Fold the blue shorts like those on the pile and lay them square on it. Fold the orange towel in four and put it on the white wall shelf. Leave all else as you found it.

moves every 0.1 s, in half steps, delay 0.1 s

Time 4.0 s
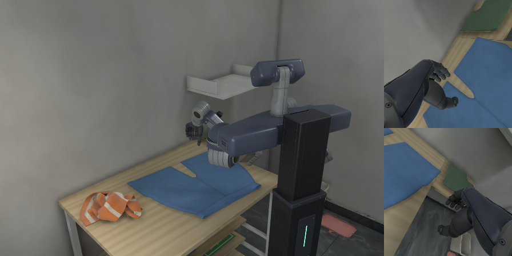C523 R599687659500600500432500574051t515514624i521580626m504581625r488580622l473584609e661693615 L503676632495600500522501402051t515486624i521420626m504419625r488420622l473416609e564673589

R444500434500470500500t500503500i500497500m500496500r500497500l500495500 L447506482499518503500t500497500i500503500m500504500l500505500
R442502430500470500500t501512498i500491499m500494499 L445506481501520504500t501488498i500509499m500506499
R441502429500468500500t499495500i500500501m500498500e482500512 L445508481501522504500t499506500i500500501m500502500
R440502427500466500500t500495500i500501500m500499500e494484520 L445510481501522504500t499505500i500499500m500501500
R439502425500466500500t499493501e492482524 L443510482502520506500t499507501
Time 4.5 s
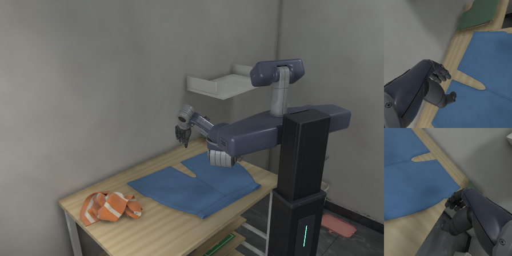C523 R583688641500600500414500550042t515520624i521576626m504577625r488577622l473579609e657693618 L488679628491600501502502400042t515480624i521424626m504423625r488422622l473421609e551671595

R438504424500466500500e474490526 L442512481502522506500
R437504422498466501500e461496528 L442514481501522504500
R437506422498466501500e455496530 L440514482501522504500
R435504423500466500500e449492531 L442514481501522504500
R437504422500466500500e443490530 L443514482501524504500
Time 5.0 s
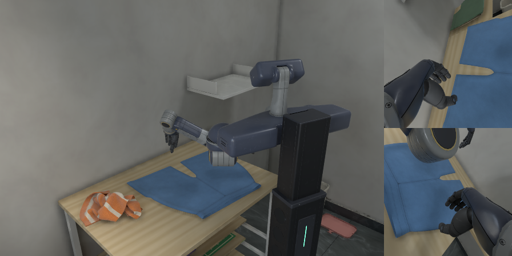C523 R566689620501600500402501520046t515517624i521577625m504577625r488577622l473579609e647690626 L472682624487599504482502402045t515483624i521423625m504423625r488422622l473421609e534670599

R437506422501466502500e438490526 L443516482500524507500
R437510422501468502500 L445518481500522507500e445492500
R438512421500472500500 L446518483501522504500e450480504
R440516422498474501500 L447518485501522504500e449478502
R441520424498474501500 L449520484502522506500e450484497
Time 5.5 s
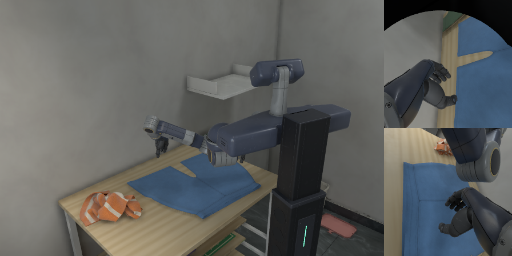C523 R548692599500600501400500491046t515517624i521577625m504577625r488577622l473579609e628687633 L456688620483598508460500408045t515483624i521423625m504423625r488422622l473421609e518667599

R442522426500476500500e429508490 L451522484503522505500e450492492
R442526426501476502500 L451528484505520504500
R443528427499476503500 L452532486503520505500
R447530430498476501500 L455536486503520505500
R449532433498478501500 L458538487503518505500
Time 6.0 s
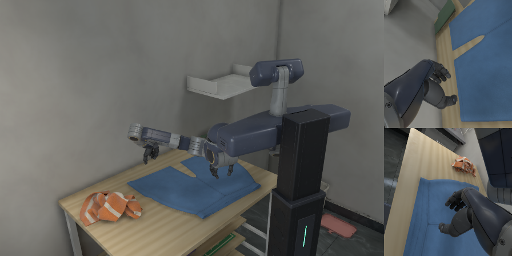C523 R532700579501600500405501468046t515517624i521577625m504577625r488577622l473579609e609688629 L442696617481597514443501418045t515483624i521423625m504423625r488422622l473421609e505667595

R451532436501478502500 L461538488503518505500
R455532439501478502500 L463538488503518505500
R456530440498480501500 L466538489503516505500
R459530445498482501500 L466536489502516503500
R462528449499482503500e459492481 L470536491502516503500e464498478
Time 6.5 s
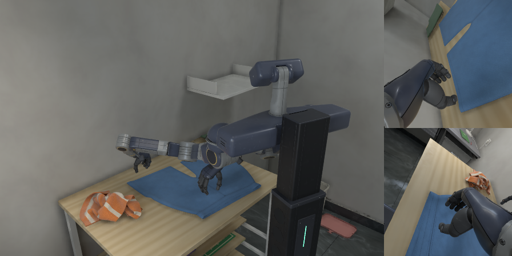C523 R519709563501600500413501450046t515517624i521577625m504577625r488577622l473579609e595688623 L432707614481596520430501429045t515483624i521423625m504423625r488422622l473421609e493670588

R464528452499484503500 L473534491502514503500
R467526457498486501500 L476530492504512502500
R471522459500486500500 L478528493502510503500
R477518465501488502500 L482524495502510503500
R487512480 L491512497
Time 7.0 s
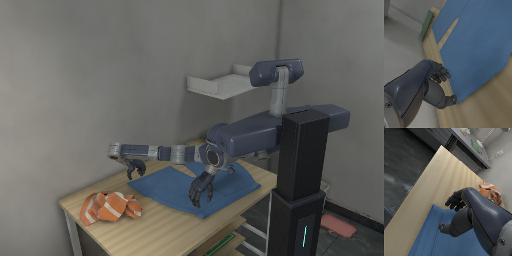C523 R510716551501600501421501438046t515517624i521577625m504577625r488577622l473579609e585686617 L424716612481595524422500437045t515483624i521423625m504423625r488422622l473421609e485670582

R498504494498498501500
R504498499
L504498499
R502498499
hold
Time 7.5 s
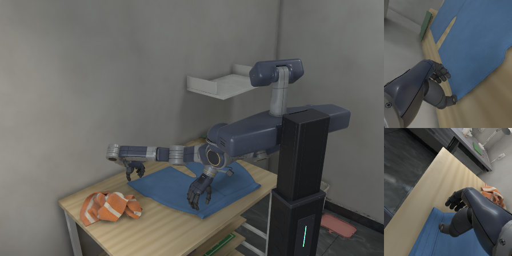C523 R509716551500600500422500438046t515517624i521577625m504577625r488577622l473579609e585686617 L424716612481595524422500438045t515483624i521423625m504423625r488422622l473421609e485670582

hold
L503496498
hold
hold
hold
R501506497 L502504499
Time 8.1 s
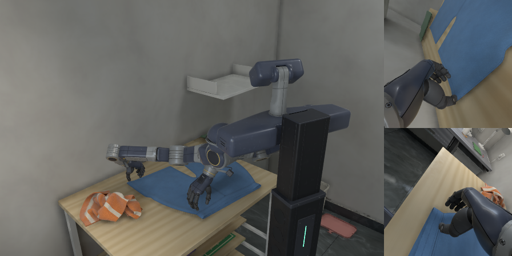C523 R509716550500600500422500438046t515517624i521577625m504577625r488577622l473579609e584686617 L424716612481595524422500438045t515483624i521423625m504423625r488422622l473421609e485670582

R499514496502500499500 L502512499501500497500
R499520496 L501518497501500494500
R499522496502500499500 L501522497501500494500
R499524496502500499500 L501522497501500494500
R498522494503500498500 L501520497501500494500
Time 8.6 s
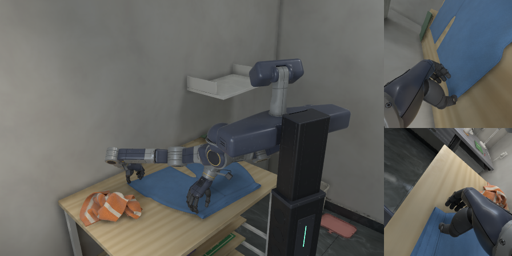C523 R508721550501600501422502438046t515517624i521577625m504577625r488577622l473579609e584688615 L424721612485596525422504438045t515483624i521423625m504423625r488422622l473421609e483671579

R499520496 L499518496502500496500
R501516494 L501514497502500496500
L502506499
R502502499500500500500 L503500501
hold
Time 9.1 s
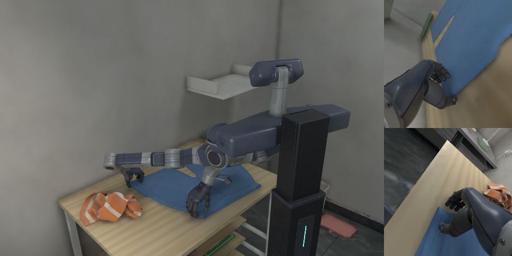C523 R508725549502600502422503438046t515517624i521577625m504577625r488577622l473579609e584688614 L423725611488596526422507438045t515483624i521423625m504423625r488422622l473421609e480672577

hold
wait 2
R504498499
R504496499
hold
hold
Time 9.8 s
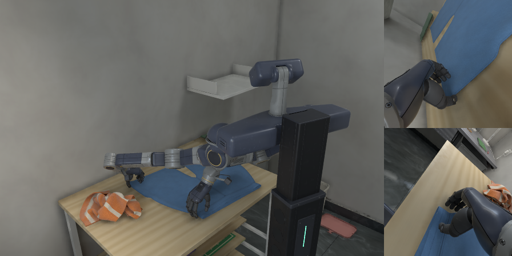C523 R508725549503600502422503438046t515517624i521577625m504577625r488577622l473579609e584688614 L423725612488596526422507438045t515483624i521423625m504423625r488422622l473421609e480672577

hold
R502502499 L503500498
R502504499 L502502499
R503506498 L502504499
R503504498 L503502498
R503502501 L503502498
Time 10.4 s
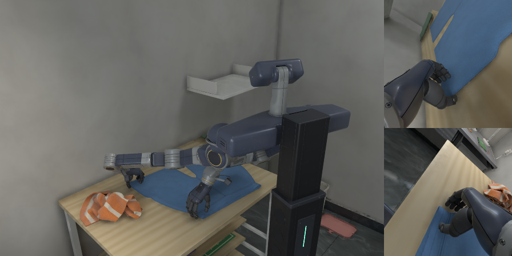C523 R508726549503600502422503438046t515517624i521577625m504577625r488577622l473579609e584689614 L423726611488596526422507438045t515483624i521423625m504423625r488422622l473421609e480672576

hold
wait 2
R504500499t500505500i500495500m500496500r500495500l500495500 L506500501t501495500i500505500m500504500r500505500l500505500
R506502501 L507500503
R507502503t500505500i500495500m500495500r500495500l500495500 L509502503i500505500m500504500r500505500l500505500
R507502503t500505500i500495500m500496500r500495500l500495500e503496508 L509502503t500496500i500505500m500504500r500505500l500505500
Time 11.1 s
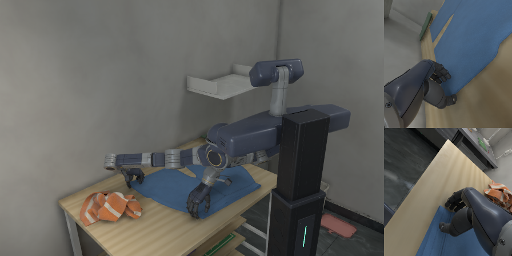C523 R509727549503600502422503438039t515520624i521573625m504573625r488573622l473575609e585689614 L424726612488596526422507438039t515481624i521427625m504427625r488426622l473425609e481672577

R507502503i500495500m500496500r500495500l500495500 L509502503t501496500i500505500m500504500r500505500l500505500
R508502504t501504500i500495500m500496500r500495500l500495500 L509502503t501496500i500505500m500504500r500505500l500505500
R508502504t500504500i500495500m500496500r500495500l500495500 L509502503t501495500i500505500m500504500r500505500l500505500
R507502503t500504500i500495500m500496500r500495500l500495500 L509502503t501495500i500505500m500504500r500505500l500505500
R507502503t500504500i500495500m500496500r500495500l500495500 Lt501495500i500505500m500504500r500505500l500505500
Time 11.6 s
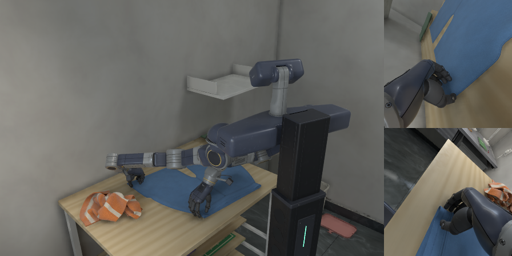C523 R510727550502600502422503438027t515525624i521566626m504568625r488566622l472568609e586689616 L425726613488596526422507438030t514478624i521434625m504433625r488434622l472432609e482673578

R508502504t500504500i500494500m500495500r500494500l500495500 L507502503t501494500i500505500m500504500r500505500l500505500
R508502504t500504500i500494500m500495500r500494500l500495500 L509502503t501494500i500505500m500504500r500505500l500505500
R508502504t500504500i500493500m500495500r500494500l500495500 L509502503t501494500i500506500m500504500r500505500l500505500
R508502504t500504500i500493499m500495500r500494500l500495500 L507502503t501494500i500505500m500504500r500505500l500505500
R507502503t500504500i500493499m500495500r500494500l500495500 L507502503t501494500i500505500m500504500r500505500l500505500
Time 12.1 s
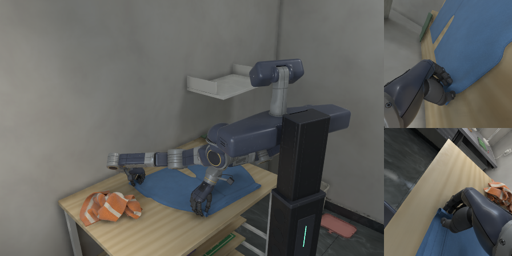C523 R511727551502600502422503438015t515531624i521559626m504561625r488558622l472560609e588689616 L426726614488596526422507438016t514471625i521441626m504439625r488441622l472440609e484673579

R508502502t500504500i500493499m500495500r500494499l500495500 L507502503t501494500i500506500m500504500r500505500l500505500
R508504502t500505500i500494500m500495500r500494499l500495500 L507502503t500494500i500506500m500504500r500505500l500505500
Rt501505500i500495500m500494500r500494499l500495500 Lt500494499i500506499m500505500r500506500l500505500
Rt501506500i500494499m500493499r500495500l500495500 Lt500493499i500506498m500505500r500506500l500505500
Rt501507500i500493498m500493499l501496500 Lt500493499i500504499m500505500r500505500l501504500
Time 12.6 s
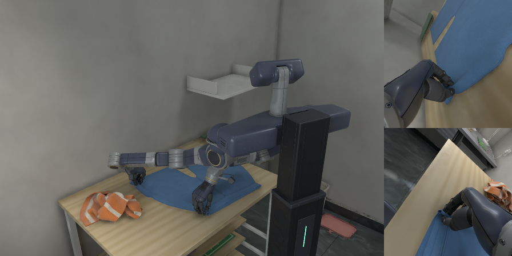C523 R512726552502600502422503438006t514534625i521553627m504556626r487550622l472552609e589690617 L427726615488596526422507438004t515465625i521448626m504445625r488449622l472448609e484674579

Rt501503499m500493499 Lt500495500i500501500m500505500
Ri499496499m500495499 Lt500498500m500506500
Rt502522493i498488496m501494497 Lt501498499m500506499
Rt504537484i497481491m501491494 Lt502480493i499511496m500505497
Rt507547475i497475487m501488492 Lt504464484i498519492m501508494
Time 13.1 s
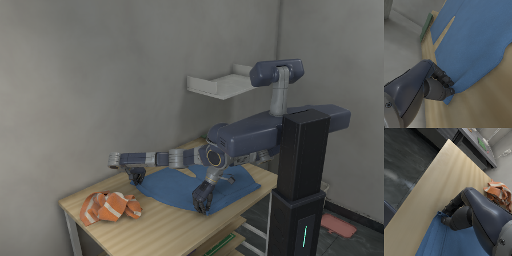C523 R512726552502600503422503438002t514534625i521550626m504552626r487547622l473549609e588690617 L427726615488596526422507438002t514466626i521449626m504450627r488453622l473451609e484674579

R504504499 Lt507454475i497525488m501511493
hold
Rm504489494
L502504499t507456475i496525487m502512494
hold
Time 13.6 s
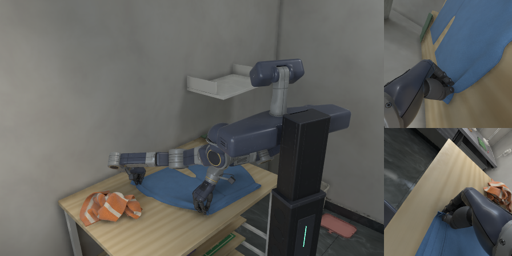C523 R512726552502600503422503438000t515538625i521551626m505552625r487547622l473549609e589690617 L428726615488596526422507438000t514462625i522449626m503451625r488453622l473451609e484674579

hold
Lt506456475
Lm502512493
hold
R504500499 L507494503
R508492502 L511482505
R512484504 L515470509
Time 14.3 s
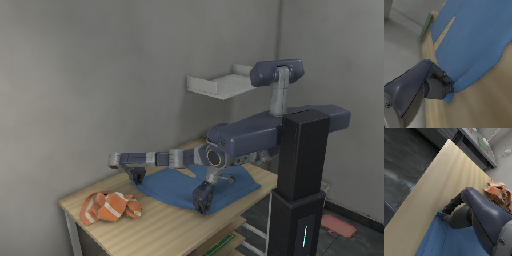C523 R512726552502600503422504438000t516538625i522551626m509552625r487547622l473549609e589690617 L428725615488596526422507438000t514460625i522449626m503451626r488453622l473451609e486674580

R513478506498502501500 L518462512e513486520
R514474507 L520458513501500502500i496527486e517484522
R514472507498500501500 L523456513e519486521
R515472509497500502500 L525454517501500502500
R518472510498500504500 L526454518
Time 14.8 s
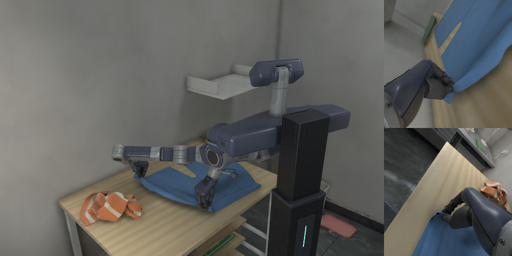C523 R515720555502600501422502438000t516538625i522551626m509552625r487547622l473549609e591689620 L433715619487596526422507438000t514460625i522448626m503451626r488453622l473451609e491670587

R519472511 L529452519
R520472513499500503500 L531450522499500503500
R522470515497500502500 L535450525
R524470515497500502500 L536450526
R524472515498500504500 L539450527501500502500
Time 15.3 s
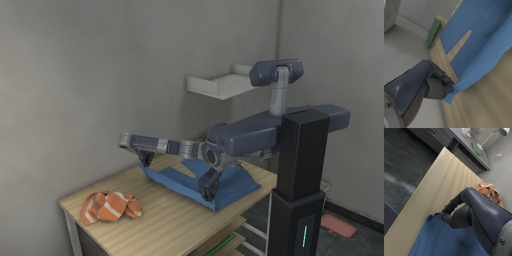C523 R520712558499600499421498438000t516538625i522551626m509552625r487547622l473549609e596689623 L441702625486595526422505438000t514460625i522448626m503451626r488453622l473451609e499667592

R525472517498500504500 L540450529e533478524
R526470518498500504500 L543450529501500502500e536470526
R526470518498500504500 L544452531499500503500e538466525
R526472518497500502500 L545454532499500503500e539468522
R529476519497500502500 L545456532502500503500
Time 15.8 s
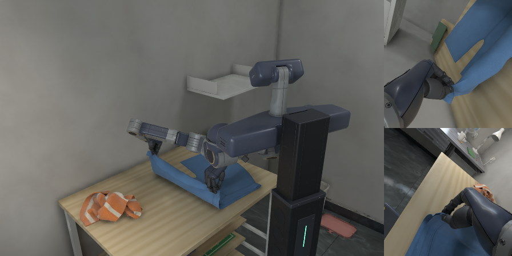C523 R526704563495600497422494438000t516538625i522551626m509552625r487547622l473549609e603689626 L452689634484595527422504438000t514460625i522448626m503451626r488453622l473451609e509660599

R529478519498500504500 L545462532
R529480519498500504500 L545466532499500503500
R529482519498500504500e534500511 L545468532499500503500
R526482518497500502500 L545470532
R526484518497498502500 L545474532502502503500
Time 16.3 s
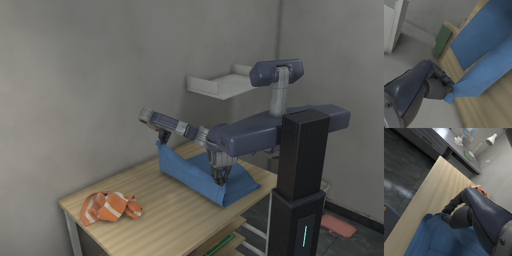C523 R534699569491599494422489439000t516538625i522551626m509552625r487547622l473549609e611690629 L463680643481594527422502438000t514460625i522448626m503451626r488453622l473451609e519657602

R526486518498498504500 L544476531
R525488517498500504500 L543478529501500502500e535486506
R525490517497500502500 L540480529501498502500
R524490515497500502500 L538484528501500502500
R522492515 L535486525501500502500
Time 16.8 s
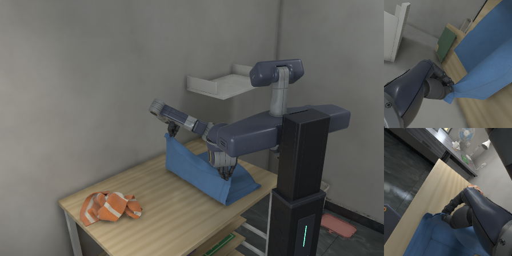C523 R540695574488599491423485438000t516538625i522551626m509552625r487547622l473549609e620692628 L475674652479594528422501438000t514460625i522448626m503451626r488453622l473451609e528654604

R519494511499500503500 L531488522501500502500
R517494511 L526490518501500502500
R512496507498500501500 L519494511
L507496503501500502500
hold
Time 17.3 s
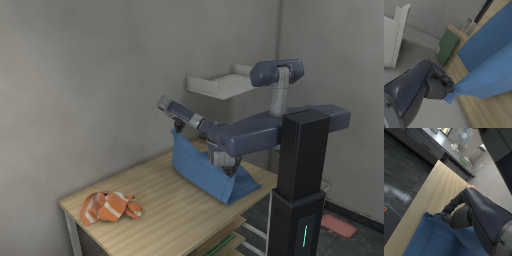C523 R544694577486598489423483439000t516538625i522551626m509552625r487547622l473549609e625694627 L481672657478593528422501438000t514460625i522448626m503451626r488453622l473451609e533654604

hold
L501500497
hold
hold
R501500497
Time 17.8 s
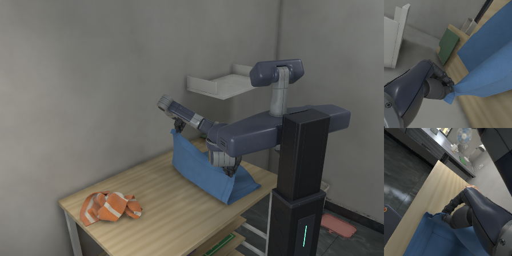C523 R544694577487599489423483439000t516538625i522551626m509552625r487547622l473549609e625694627 L481672657478593529422500438000t514460625i522448626m503451626r488453622l473451609e533654604

hold
hold
R501500497
R502500499 L503498498
R507500503 L513500506
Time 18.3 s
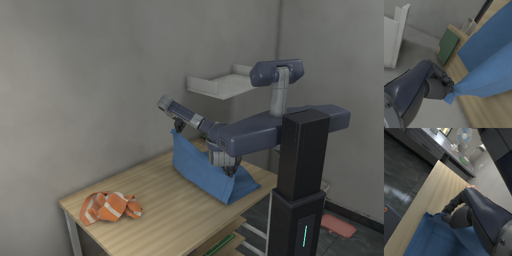C523 R544694577487599489423483439000t516538625i522551626m509552625r487547622l473549609e625694627 L481672657478593529422500438000t514460625i522448626m503451626r488453622l473451609e533654604

R514502507499500503500 L523502516
R520504513498500504500 L531504522499500503500e521502498
R523504513 L535506525e525500498
R524504515497500502500 L539510527501500502500e527504497
R525506517498500504500 L540512529502500503500e526510495
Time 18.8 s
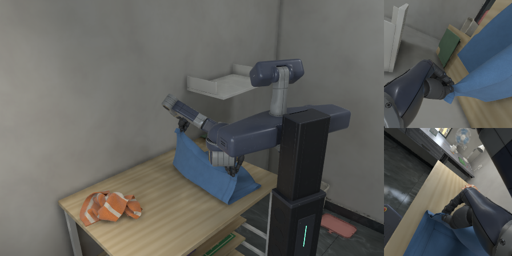C523 R548695580485598488423480439000t516538625i522551626m509552625r487547622l473549609e633697623 L488673663477593528422499438000t514460625i522448626m503451626r488453622l473451609e539655603

R525510517498500504500 L541514530e527510494
R525512517498500504500 L544516531e527506494
R526512518497500502500 L544520531501500502500
R526512518497500502500 L542522532502500503500
R526514518498500504500 L542524532502500503500
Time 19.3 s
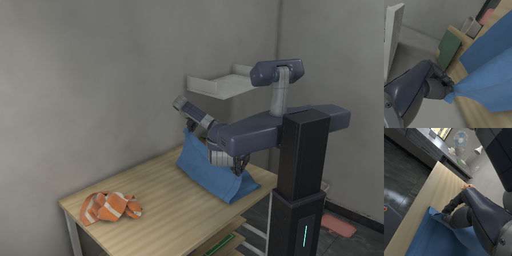C523 R555698586481597485424476440000t516538625i522551626m509552625r487547622l473549609e644702613 L500678672475592529422498438000t514460625i522448626m503451626r488453622l473451609e546658601

R526518518498500504500 L544528531502500503500
R526520518 L544532531
R526522518497500502500e527510461 L541536530501500502500
R524524518 L539540530502500503500
R523526516498500504500 L540542529
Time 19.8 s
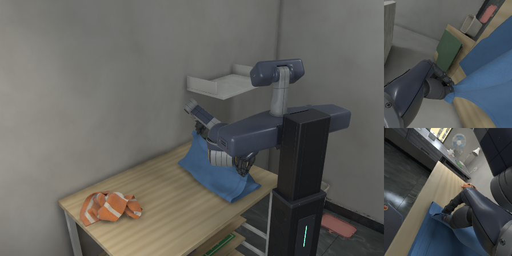C523 R562703592477596482425471441000t516538625i522551626m509552625r487547622l473549609e652706601 L511687681472591530422496438000t514460625i522448626m503451626r488453622l473451609e551663598

R522526515498498504500 L538544525501500502500e510512493
R522526515 L535542525501500502500e508508495
R520526513498500501500 L533542524502500503500
R520526513 L530542521
R518524512498500501500 L528538520
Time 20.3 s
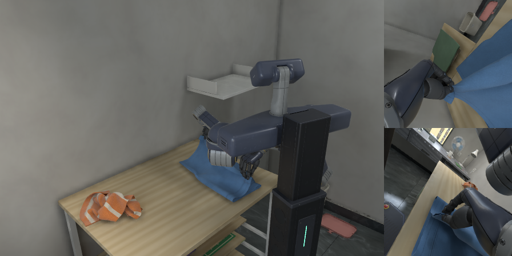C523 R568711596475595480426468441000t516538625i522551626m509552625r487547622l473549609e656708590 L521700689470591530422495438000t514460625i522448626m503451626r488453622l473451609e554667596

R515522509497500502500 L526536518501500502500
R514522507 L523534516
R513520506499500503500 L519532514
R512518507 L515530512
R509514506 L513526508501502502500
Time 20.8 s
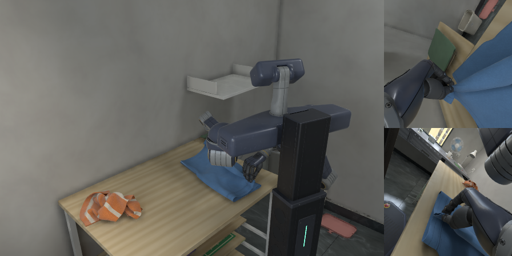C523 R572717599472594479427465442000t516538625i522551626m509552625r487547622l473549609e658708585 L528710694469590530422494438000t514460625i522448626m503451626r488453622l473451609e552669596

R504508502 L508514504
R501502497
R499500496500500500500
hold
hold
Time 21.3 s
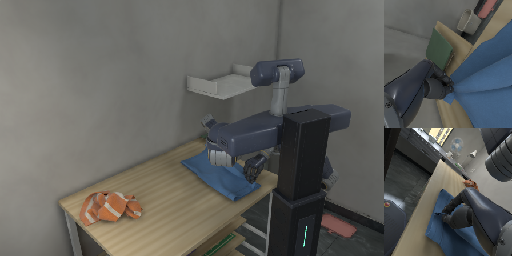C523 R573718600472594478427465442000t516538625i522551626m509552625r487547622l473549609e659708585 L529713695469590531422494438000t514460625i522448626m503451626r488453622l473451609e552670596

hold
hold
R498498497 L498496497
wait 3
R502504499 L503506501
R506508501498500501500 L505516504
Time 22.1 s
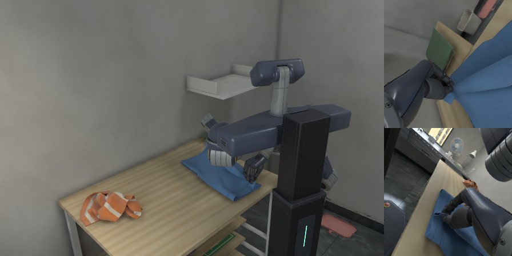C523 R573719600472594478427465442000t516538625i522551626m509552625r487547622l473549609e659708585 L530713695469590531421494438000t514460625i522448626m503451626r488453622l473451609e552670596

R508512504 L508522504
R511514505 L511524505
R509514503 L509524506501500502500
R509512503499500503500 L509524506
R508512504 L508522504
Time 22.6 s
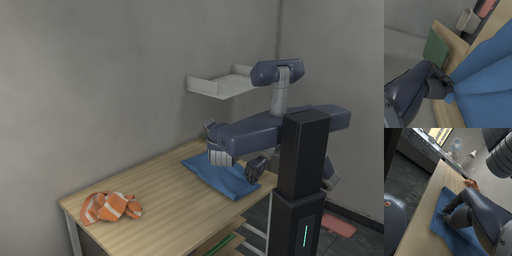C523 R575722602471593477427463442000t516538625i522551626m509552625r487547622l473549609e660707583 L532720697468590531422493438000t514460625i522448626m503451626r488453622l473451609e550671596

R507510503 L507518503
hold
L502500499
R499500498
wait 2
Rt504536481i497480490m496490495r500503501l499503501 Lt506463481i497521490m502508495r499497500l499497501
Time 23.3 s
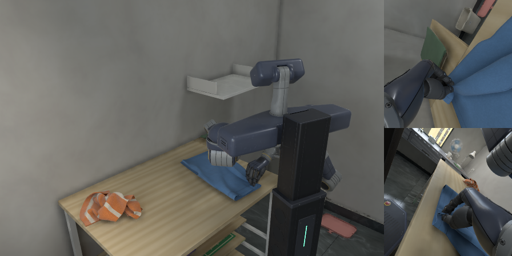C523 R576724603471593477427463442000t516538625i522551626m509553625r487547622l473549609e661707582 L533722698468590531422493438000t514460625i522448626m503451626r488453622l473451609e549671596

R502498499t501512494i499501499m496505499r499511501l497514502 L500498500t503488494i499502498m501493499r499485502l497486502
Rt500486500i500521501m498519500r499526501l497524501 L503498501t501516500i499481500m501477501r499475501l499474501
R503498501t500477500i499522500m499523500r499526500l500522500 Lt501525500i499478500m501475501r500475500l500478500
R503496501t501472501i499521499m499519500r501519499 L502498499t501529500i499478498m501480499r501486499l502484498
R504496499t500485501i499512499r501509499l502508499 L503498501t500515500i500487499m501490499r501491499
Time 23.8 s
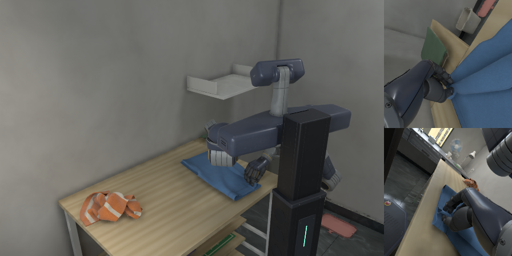C523 R577723603471593477427463442031t515525624i521569626m505571625r486572623l471572611e661707582 L534722699468590531422493438031t515475625i521430626m504428626r487428623l471427611e549671596

R504496499t500495500i500505499l501506499 L503496501t500504500i500495499m500497499r501496499l501495499
R504494502l501504499 L504496499i500499500
R504494502t500501500 L504496499i500501500
R503494501t500501500 L504496502t500499500
R504494502 L504494502
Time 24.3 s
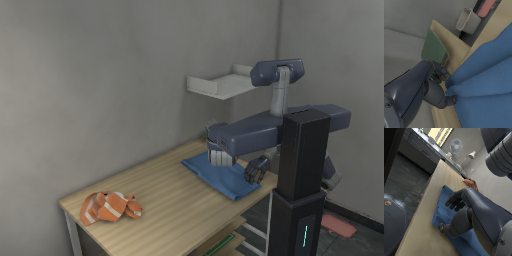C523 R578722604471593477427463442046t515516624i521577625m504577625r487577622l472579609e661707583 L535722700468590531421493438046t515484625i521423625m504423625r488423622l473421609e549670596

R507494503 L507494503
R507492503 L508492504
R508490504 L508490504
R507490503 L507490503
R507490503 L506490501
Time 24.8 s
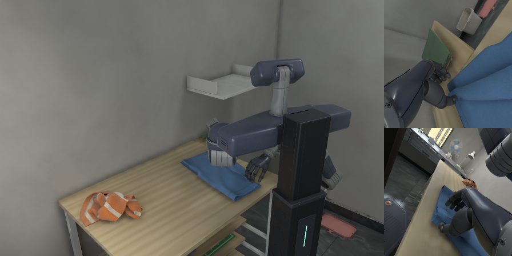C523 R580720606471593477427463442046t515517624i521577625m504577625r487577622l472579609e662706584 L537720701468590531422493438046t515484624i521423625m504423625r488423622l473421609e548668597

R506486501 L504486499
R503482501501504497500 L505482497e508488502
R502478499504506495500 L504478492
R501474497504508492500 L505474485
R499470496504510492500 L506468480
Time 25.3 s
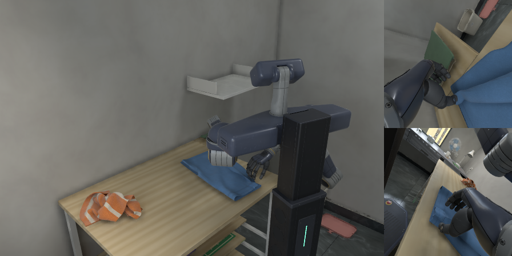C523 R581716607472594480425466444046t515517624i521577625m504577625r487577622l472579609e663705586 L539716701468590531422493438046t515484624i521423625m504423625r488423622l473421609e551667597

R501464497506510494500 L506464477
R499460498506508494500 L507458474
R498458497504508492500 L507454471
R498468497504506495500 L506466477
L501484487
